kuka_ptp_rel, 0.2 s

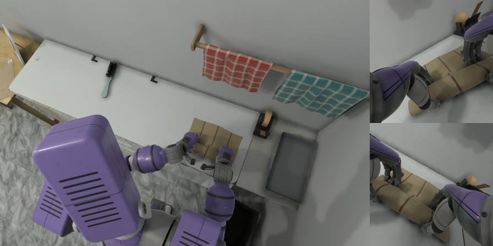R joints 11 13 -8 117 10 -67 17, 419 -158 816, 4 14 -99, 100 -1 4, 40, tips 16 10 125, 21 67 125, 4 64 127, -13 62 123. L joints 37 17 -56 106 -5 -75 62, 423 -24 815, 3 -14 -99, -100 1 -4, 42, tips 14 -16 125, 21 -72 126, 4 -73 126, -13 -66 122. Torso joints 485. Base. Camera 144 -190 1965, 30 21 -93, 39 -92 -8

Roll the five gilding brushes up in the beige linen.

R: GRIP(25.2)
R: SET_thumb({thumb_x 1.1, thumb_y 1.9, thumb_z -0.5})
R: SET_index({index_x 0.0, index_y -2.5, index_z 0.1})
R: SET_middle({middle_x 0.8, middle_y 2.4, middle_z -0.7})
R: SET_ring({ring_x 0.7, ring_y 1.2, ring_z -0.4})
L: GRIP(26.6)
